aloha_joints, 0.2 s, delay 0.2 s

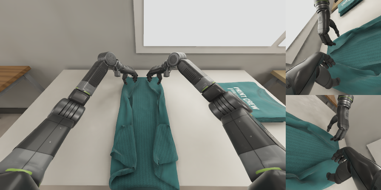R joints 76 20 -57 61 77 -66 -36, 655 -78 858, 9 -1 -100, 44 90 3, 45, tips 15 17 125, 21 77 125, 4 77 125, -12 77 122, -27 79 109. L joints 70 15 -39 60 65 -75 -40, 655 84 857, 8 1 -100, -44 90 -3, 45, tips 15 -17 124, 21 -77 126, 4 -77 126, -12 -78 122, -27 -79 109. Torso joints 224. Base. Head 0 42. Camera 132 0 1308, 66 0 -75, 0 -100 0
[1.216, 0.257, -0.688, 1.040, 1.128, -1.317, -0.692, 0.47, 0.015, -0.017, 0.124, 0.021, -0.077, 0.126, 0.004, -0.077, 0.126, -0.012, -0.078, 0.122, -0.027, -0.079, 0.109, 1.327, 0.349, -0.994, 1.057, 1.352, -1.157, -0.620, 0.47, 0.015, 0.017, 0.125, 0.021, 0.077, 0.125, 0.004, 0.077, 0.125, -0.012, 0.077, 0.122, -0.027, 0.079, 0.109, 0.224, 0.000, 0.000, 0.000, -0.002, 0.734]

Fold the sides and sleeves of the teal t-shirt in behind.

[1.205, 0.272, -0.678, 1.071, 1.205, -1.364, -0.868, 0.47, 0.015, -0.017, 0.124, 0.021, -0.076, 0.126, 0.004, -0.077, 0.126, -0.012, -0.078, 0.122, -0.027, -0.079, 0.109, 1.313, 0.364, -0.969, 1.085, 1.427, -1.205, -0.821, 0.47, 0.015, 0.017, 0.125, 0.021, 0.077, 0.125, 0.004, 0.077, 0.125, -0.012, 0.077, 0.122, -0.027, 0.079, 0.110, 0.224, 0.000, 0.000, 0.000, -0.001, 0.733]
